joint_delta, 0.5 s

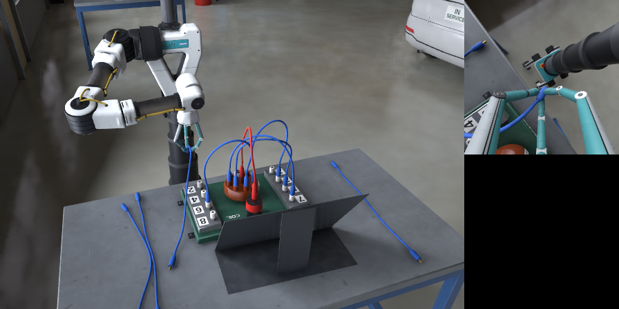R joints 73 24 -89 122 -94 95 158, 235 -2 139, -21 -5 -98, -49 87 6, 12, tips 0 -11 199, 10 7 198, -12 6 199. Torso joints 437. Base. Camera 1531 -144 935, -82 21 -54, 25 97 -1

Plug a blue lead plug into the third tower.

R563289511392412530638507t499519492i474484487m530484484 B500500500
